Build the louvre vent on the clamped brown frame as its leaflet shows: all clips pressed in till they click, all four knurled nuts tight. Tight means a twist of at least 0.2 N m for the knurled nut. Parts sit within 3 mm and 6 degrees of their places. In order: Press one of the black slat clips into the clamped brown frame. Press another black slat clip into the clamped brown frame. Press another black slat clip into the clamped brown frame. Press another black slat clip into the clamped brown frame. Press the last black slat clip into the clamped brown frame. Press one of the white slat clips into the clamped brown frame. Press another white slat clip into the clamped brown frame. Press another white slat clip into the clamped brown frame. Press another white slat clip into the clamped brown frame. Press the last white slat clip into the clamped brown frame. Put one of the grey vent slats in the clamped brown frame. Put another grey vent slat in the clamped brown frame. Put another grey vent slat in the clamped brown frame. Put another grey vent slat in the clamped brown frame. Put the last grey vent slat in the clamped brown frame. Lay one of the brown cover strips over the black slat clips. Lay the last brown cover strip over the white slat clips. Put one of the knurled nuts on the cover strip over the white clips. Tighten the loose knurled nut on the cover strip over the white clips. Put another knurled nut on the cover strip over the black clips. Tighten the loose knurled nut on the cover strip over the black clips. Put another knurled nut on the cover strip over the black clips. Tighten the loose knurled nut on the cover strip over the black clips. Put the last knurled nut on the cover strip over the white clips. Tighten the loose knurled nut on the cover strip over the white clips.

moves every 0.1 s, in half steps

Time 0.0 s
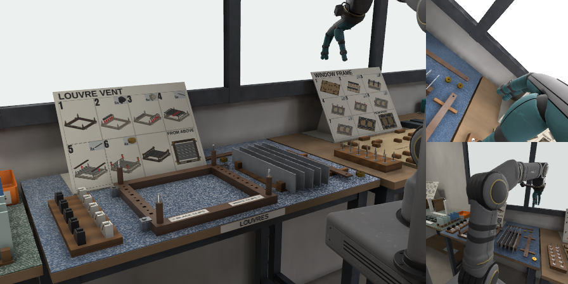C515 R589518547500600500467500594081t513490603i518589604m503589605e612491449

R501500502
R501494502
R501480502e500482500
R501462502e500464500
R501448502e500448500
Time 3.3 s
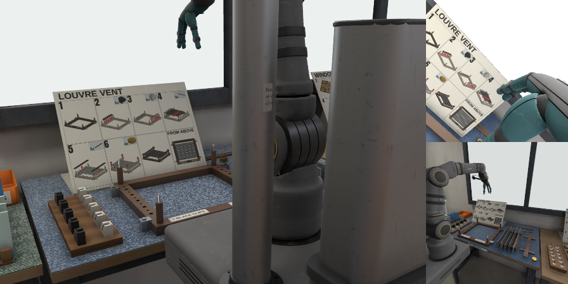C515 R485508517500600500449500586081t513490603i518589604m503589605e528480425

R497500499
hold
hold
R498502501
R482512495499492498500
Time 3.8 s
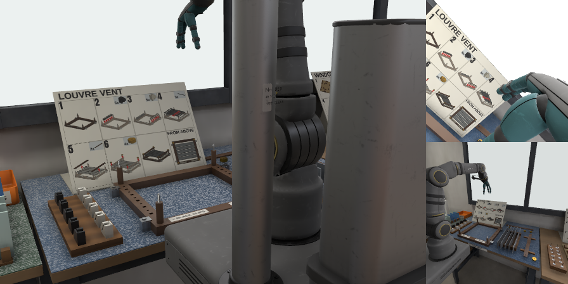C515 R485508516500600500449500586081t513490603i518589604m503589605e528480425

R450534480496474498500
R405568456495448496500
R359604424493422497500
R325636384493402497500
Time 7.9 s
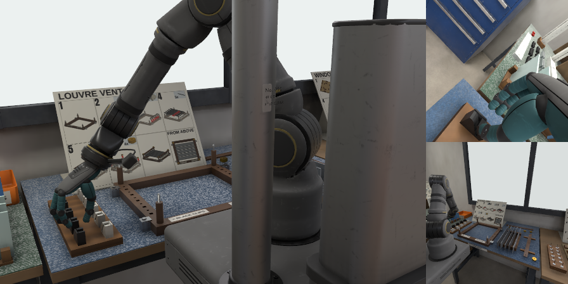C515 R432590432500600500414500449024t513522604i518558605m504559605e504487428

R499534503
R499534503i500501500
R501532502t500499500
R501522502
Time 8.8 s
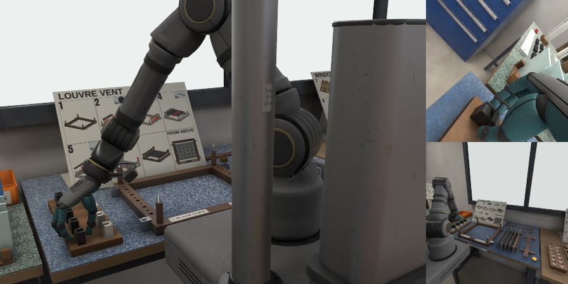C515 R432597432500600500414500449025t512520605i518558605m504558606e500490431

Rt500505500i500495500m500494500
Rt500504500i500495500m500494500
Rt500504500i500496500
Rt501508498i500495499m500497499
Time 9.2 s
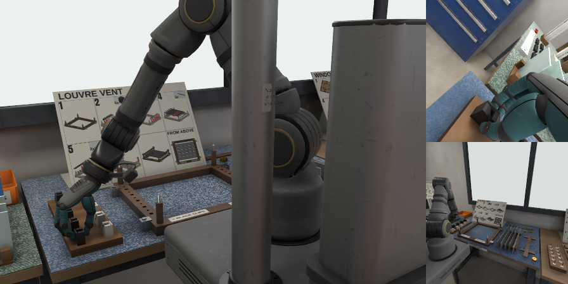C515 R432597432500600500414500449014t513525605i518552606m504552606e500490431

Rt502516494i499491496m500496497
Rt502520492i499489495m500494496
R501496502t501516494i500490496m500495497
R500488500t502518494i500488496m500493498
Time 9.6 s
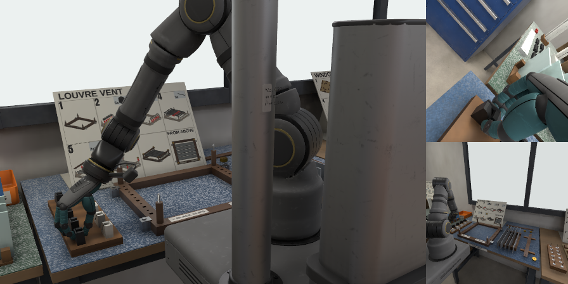C515 R432597432500600500414500449011t513528604i517551605m503551605e500490431

R500474500t502520492i500486495m501492497
R500460500
R508444509t502519493i499488495m500493497
R522432521t502517494i498489496
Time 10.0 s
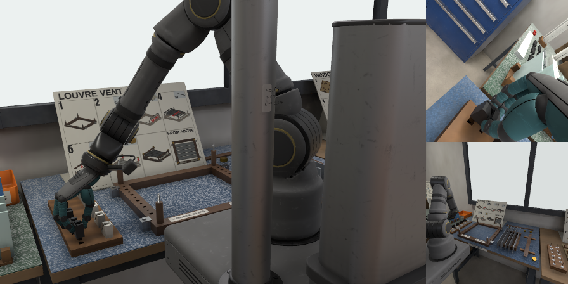C515 R432592432500600500414500449011t513528604i519551605m504551605e503488429

R544436543t502516494i498490496m500494497
R566458566t502515495i499490497m501495498
R586480584i500491497
R594494593t501514495
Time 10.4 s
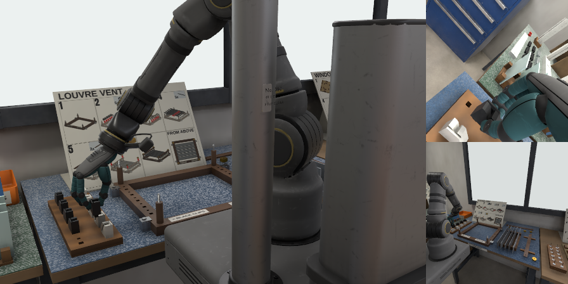C515 R441584441500600500414500449011t513528604i517551605m504551605e512484427

R597498594
R597500594t501513496
R589508585i500491497m500496498
R573522572e495508525
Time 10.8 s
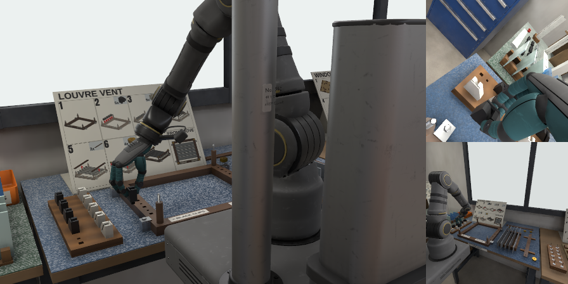C515 R455584454499600500414499449011t513527604i518551605m504551605e516483430

R551534550
R528538527
R513530513
R505518504
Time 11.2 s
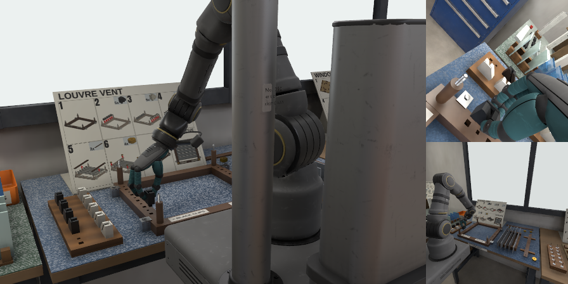C515 R463589462500600500414500449011t513527604i518551605m504551605e514485434

R501508502
hold
hold
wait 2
R499504503499498498500
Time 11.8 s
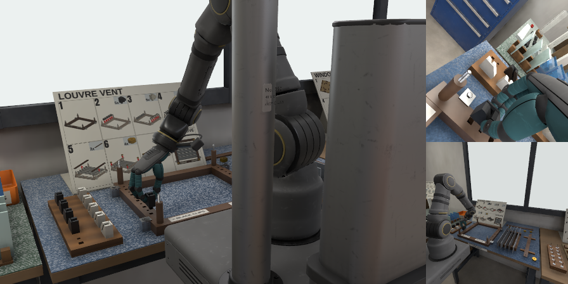C515 R463590462500600500414500449011t513527604i518551605m504551605e513486435

R499510503497496499500
R499518503496494498500
R499522503
R499522503
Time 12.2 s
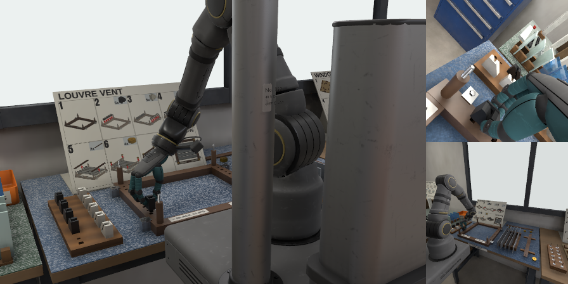C515 R463593462501600498416500446011t513527604i518551605m504551605e511487437

R499522503
R501520502
R501518502
R501506502
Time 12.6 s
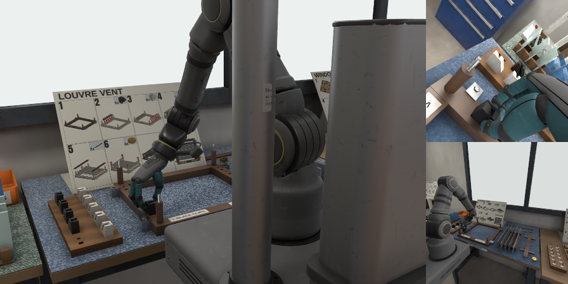C515 R463596463501600498416500446011t513527604i518551605m504551605e510488439

R501496502
R501494502t501514495m500496499
hold
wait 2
R500498500
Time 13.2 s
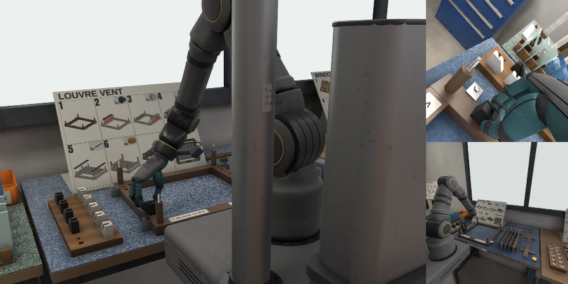C515 R463596462501600498416500446012t513527604i518551605m504551605e510488439

Rt501510497i499493498m500497499
Rt500503499i500498499m500499499
Rt500499500i500501500m500501500
Rt500499500i500501500m500502500
R501500502t500499500i500502500m500502500
Rt500498500i500503500m500503500
Rt500495500i500506500m500506500
Rt500495500
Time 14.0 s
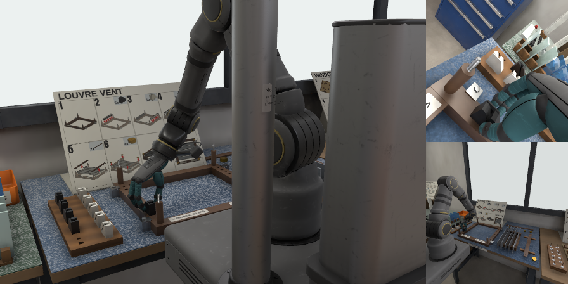C515 R463596463501600498416500446018t513524604i518554605m504555605e510488439

hold
hold
R500498500
R500488500m499500500
R500476500501502502500
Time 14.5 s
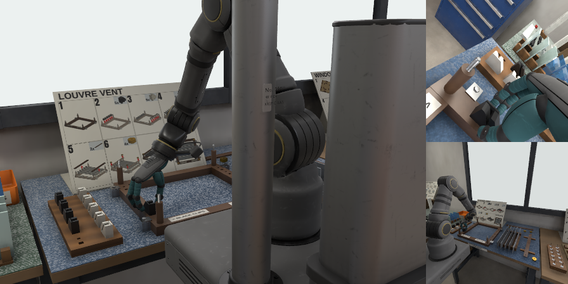C515 R463595462501600498416500446026t513520604i518559605m504559605e510488438

R493454497
R482440491504504502500
R450448476
R420468460
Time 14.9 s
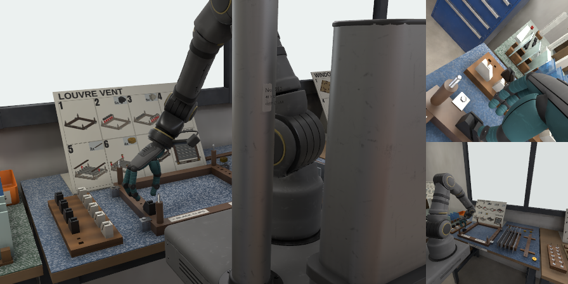C515 R460587461500600500415500448026t513520604i518559605m503559605e514485433

R397488451500502500500
R388496445
R387500444
R388500445
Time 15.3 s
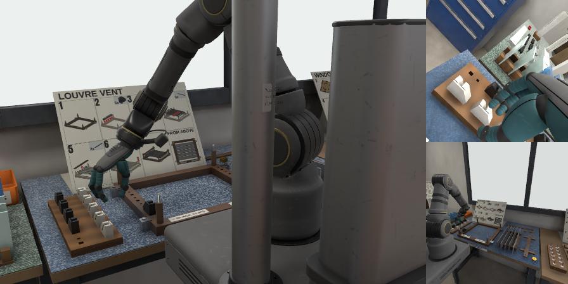C515 R443586453501600500414501448026t513520604i518559605m503559605e508487432

R395504448
R408506454e451524492
R437514468
R464518483
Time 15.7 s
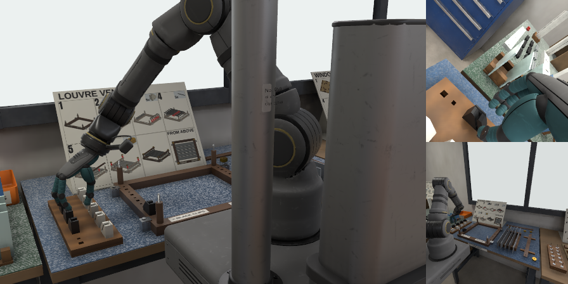C515 R427587445501600500414501448026t513520604i518559605m503559605e500490431

R487516495
hold
hold
R501500502
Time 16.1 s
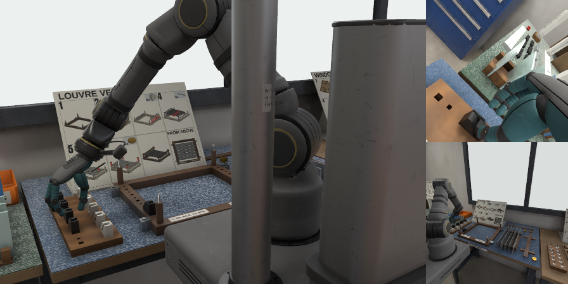C515 R425589444500600500414500448026t513520604i518559605m503559605e498492432

hold
hold
R501508502
R501520502
R501532502
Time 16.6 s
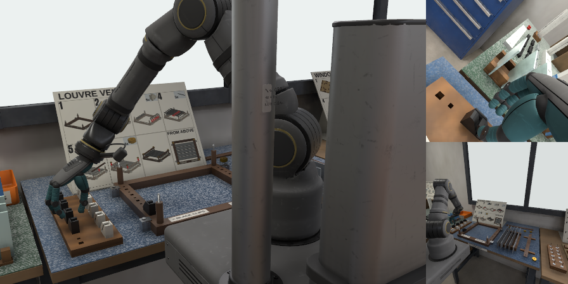C515 R425590444500600500414500449026t513520604i518559605m503559605e498492432

R501536502
R501534502
R501528502
hold
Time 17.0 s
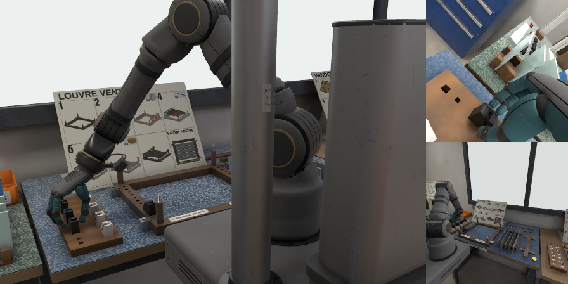C515 R425597444500600500414500448026t513520604i518559605m503559605e496495434

hold
hold
R501500502t500503500i500497500m500497500
Rt500505500i500495500m500495500
Rm500495500
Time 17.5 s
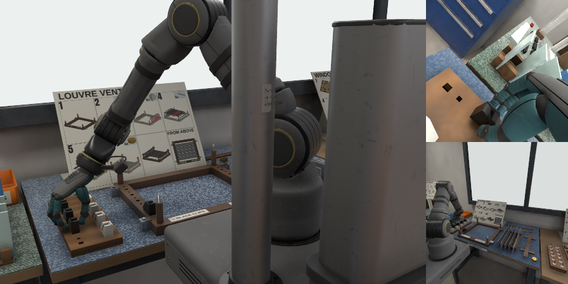C515 R425597444500600500414500449022t513522604i518556605m503556605e495495435

Rt500504500i500495500m500495500
Rt500504500i500496500m500495500
Rt500504500
Rt500507498i499496498m500498499
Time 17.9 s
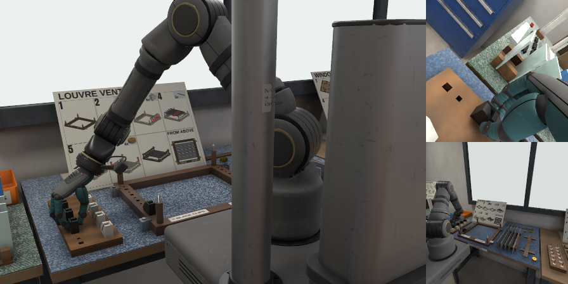C515 R425597444500600500414500449014t513525605i518552606m503551606e495495435

Rt501516494i499490496m501496497
Rt502520492i499488495m501494497
R501492502t502518493
R501482502t502518493i499488495
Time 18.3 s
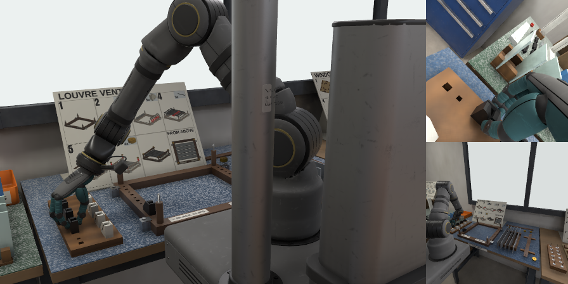C515 R425597444500600500414500449011t513528604i518551605m504552605e495495435

R500466500t502518493i499487495m500493497
R504452502
R515438512i500488495m500494497
R533430528t502517494i500488496
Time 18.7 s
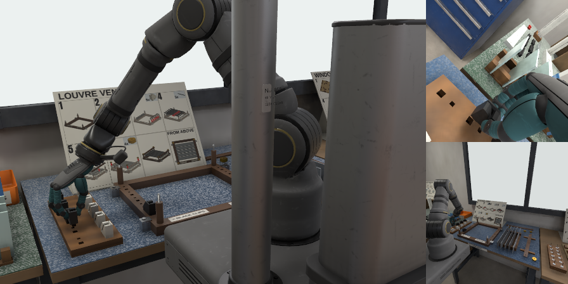C515 R425590444500600500414500448011t513528604i517551605m504551605e498492433

R558446550t502516494i500489496
R580468569m500495498
R594488581
R600496587t502515494i499490496
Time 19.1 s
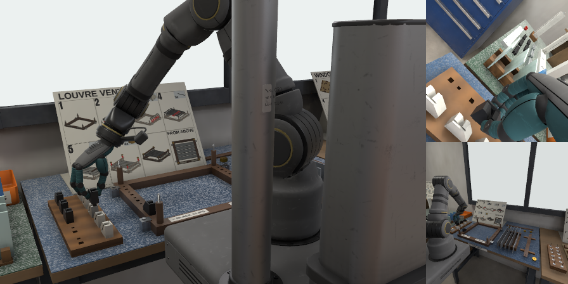C515 R434584452500600500414500449011t513528604i518551605m503551605e506488433

R601498589
R599502585t502515495
R585516573t502516494i500489496e508504523
R567530556t502517494i500488496m500494498
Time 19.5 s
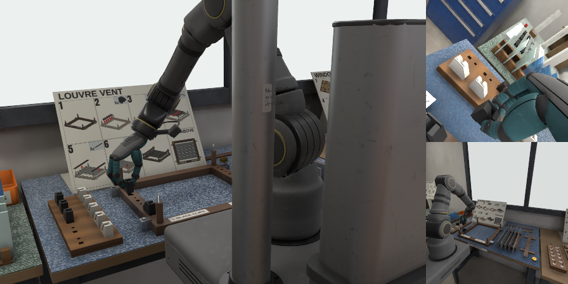C515 R452584467500600500414500449011t513528604i518551605m503551605e510487436

R542538534
R521536517
R508524504i499489496
R501512502
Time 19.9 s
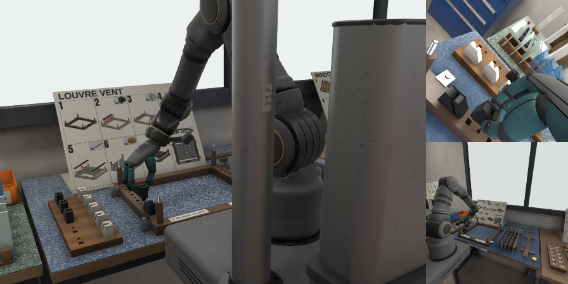C515 R457589472500600500414500448011t513527604i519551605m503551605e509489440

Rt502516494i499490496m501495497
Rt502515495m501495498
hold
hold
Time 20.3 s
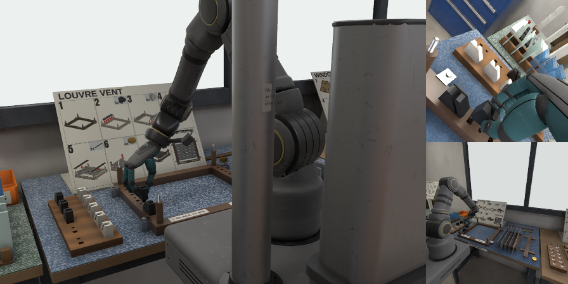C515 R457590472500600500414500449011t513527604i519551605m504551605e508490440

R501504502500498500500t502516494
R501510502498498501500
R501518502498496501500
R501522502
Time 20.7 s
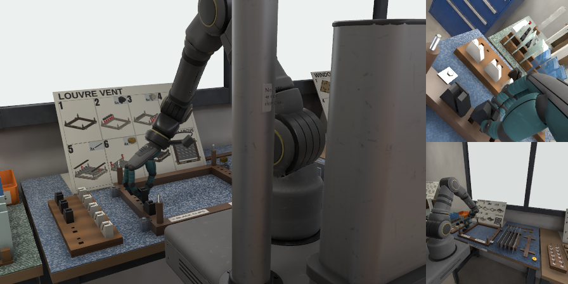C515 R457592472500600500415500448011t513527604i519551605m504551605e508490441

R501524502
R501522502
R501520502
R501516502
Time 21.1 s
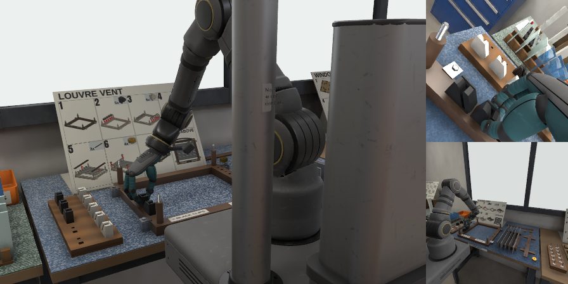C515 R457596472500600499415499447011t513527604i519551605m504551605e506492443

R501504502
R501496502t502517494i499489496m500494497
R501494502t502518493
hold
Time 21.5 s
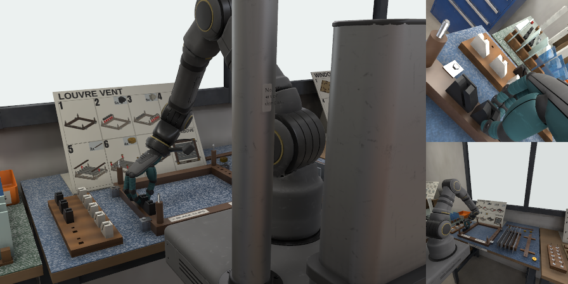C515 R457596472500600499415499447011t513527604i519551605m504551605e506492443

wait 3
R500498500t502513496i499492497m500496498
Rt501504499i499497499m500498499
Rt500499500i500501500m500501500
Rt500499500i500501500
Rt500499500i501502500m500502500
Rt500498500i500502500m500503500
Rt500495500i500505500m500506500
Ri499505500
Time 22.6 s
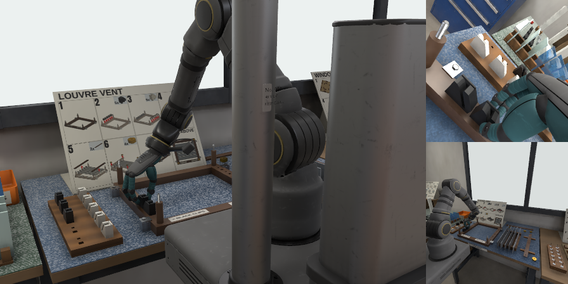C515 R457596472500600499415499447017t513524604i519554605m504554605e506492443

hold
Ri499502500
R501498502
R501490502i500501500
R500476500
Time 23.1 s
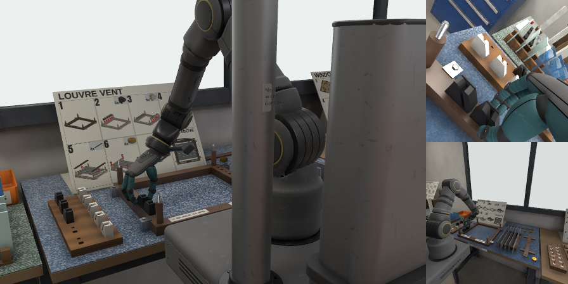C515 R457595472500600499415499447026t513520604i518558605m504559605e506492443

R492454496500502500500
R479440490502504499500
R448448480
R417468467
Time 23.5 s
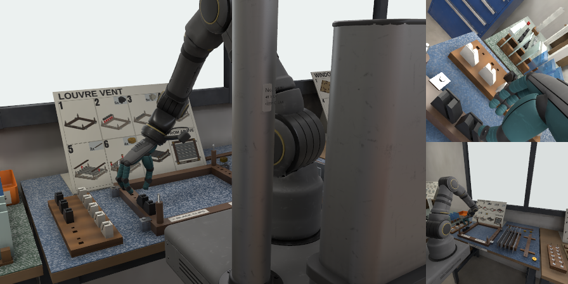C515 R454587471500600500414500448026t513520604i518559605m504559605e509489439

R394488458
R384498453
R381500453e447524490
R384500453e444528489
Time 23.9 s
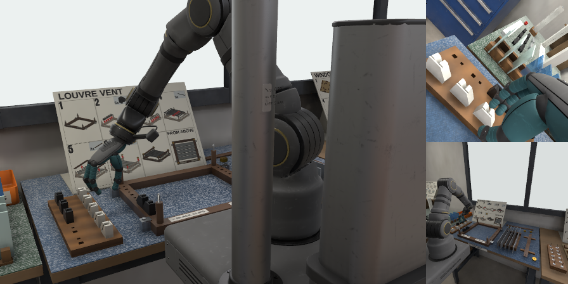C515 R436586463501600500414501448026t513520604i518559605m504559605e502491437

R392502455
R405506460
R433514473
R461518485
